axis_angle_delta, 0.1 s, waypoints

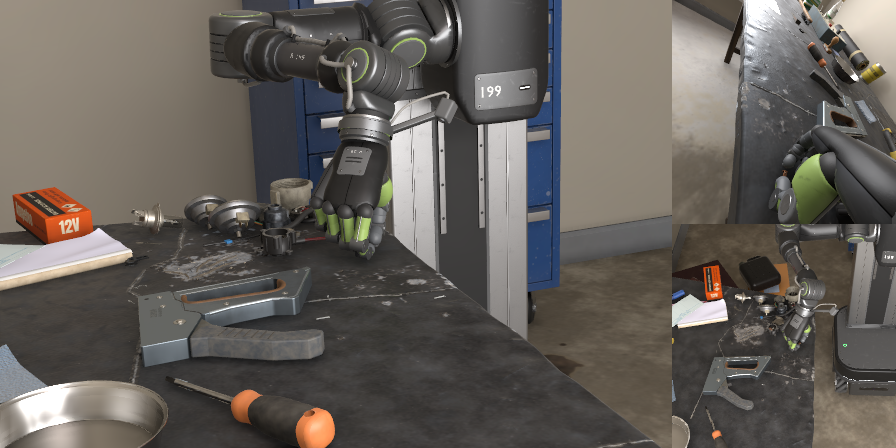R 464 -352 4, -12 10 -99, 75 -65 -16, 7, tips 18 34 97, 21 64 97, 7 50 69, -12 47 61, -26 44 56. Camera 1653 -757 429, -91 28 -30, 31 95 -5

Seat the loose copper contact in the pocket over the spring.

position: 0.0 0.0 0.0; gripper: 1.1; thumb: 0.0 -0.2 0.0; index: -0.1 0.5 0.0; middle: 0.0 0.0 0.1; ring: 0.0 0.0 0.1; little: 0.0 0.0 0.0
